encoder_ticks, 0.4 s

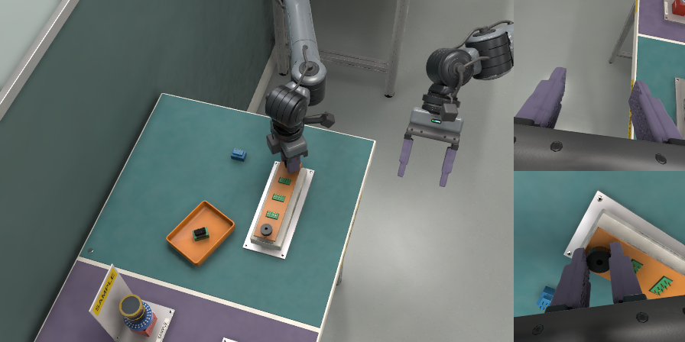R joints 12 -1 -14 81 42 -94 30, 484 -204 72, 0 0 -100, 85 52 0, 24. L joints 33 29 -56 102 -12 -62 -115, 592 71 237, 74 -13 -66, -17 -99 0, 68. Torso joints 637. Base. Camera 1259 -64 1302, -51 -15 -85, -15 99 -8
2184,2040,1891,2967,2524,982,2395,24,2418,2376,1410,3205,1913,1341,744,68,637,0,0,2048

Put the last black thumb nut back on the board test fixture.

2238,2016,1864,2888,2834,1002,2673,14,2418,2375,1411,3206,1911,1340,744,68,636,0,0,2048
